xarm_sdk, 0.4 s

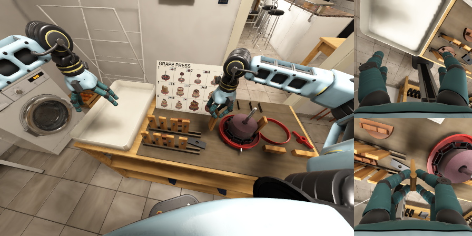R 414 -274 1064, 0 1 -100, -11 -99 -1, 6, tips 19 -11 131, 19 12 131, -19 11 131, -19 -12 130. L 529 202 1129, 0 0 -100, 0 -100 0, 112, tips 19 66 131, 19 -66 131, -19 -66 131, -19 66 131. Base. Camera 127 -19 1460, 60 -15 -79, -25 -97 0
right.set_servo_cartesian([414.1, -273.7, 1064.2, -179.5, 0.3, -6.5])
right.set_gripper_position(47)
right.move_thumb(18.7, -10.6, 130.7)
right.move_index(18.6, 11.9, 130.9)
right.move_middle(-18.6, 11.0, 130.7)
right.move_ring(-18.6, -11.6, 130.1)
left.set_servo_cartesian([529.2, 201.8, 1129.3, -180.0, 0.1, 0.0])
left.set_gripper_position(850)
left.move_thumb(18.6, 66.1, 131.0)
left.move_index(18.6, -66.1, 131.0)
left.move_middle(-18.6, -66.1, 131.0)
left.move_ring(-18.6, 66.1, 131.0)
base.move(0.0, 0.0, 0.0)

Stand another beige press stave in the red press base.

right.set_servo_cartesian([436.5, -361.7, 1101.3, -180.0, 0.0, -62.6])
right.set_gripper_position(0)
right.move_thumb(18.7, 1.7, 125.2)
right.move_index(18.6, -7.2, 121.4)
right.move_middle(-18.6, -7.4, 121.2)
right.move_ring(-18.6, 5.2, 121.9)
left.set_servo_cartesian([529.3, 201.9, 1129.3, -180.0, 0.2, 0.0])
base.move(0.1, 0.1, 0.0)
